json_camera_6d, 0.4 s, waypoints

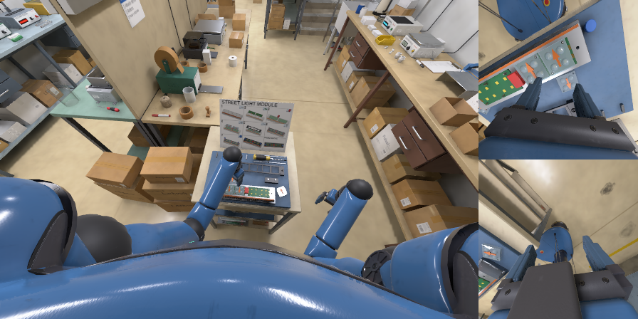R 414 224 741, 0 54 84, 79 52 -33, 94. L -26 104 830, 0 54 84, -74 -57 37, 62. Base. Camera 845, 0 -54 -84
{"right": {"position": [0.414, 0.224, 0.741], "rotation": [0.614, -0.667, 0.422, 0.789, 0.519, -0.329], "gripper": 0.094}, "left": {"position": [-0.026, 0.104, 0.830], "rotation": [-0.676, 0.622, -0.396, -0.737, -0.569, 0.365], "gripper": 0.062}, "base": [0.000, 0.000, 0.000]}

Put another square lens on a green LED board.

{"right": {"position": [0.414, 0.224, 0.741], "rotation": [0.622, -0.660, 0.421, 0.783, 0.527, -0.330], "gripper": 0.094}, "left": {"position": [-0.038, 0.093, 0.865], "rotation": [-0.191, 0.827, -0.528, -0.982, -0.158, 0.106], "gripper": 0.062}, "base": [0.000, 0.000, -0.001]}
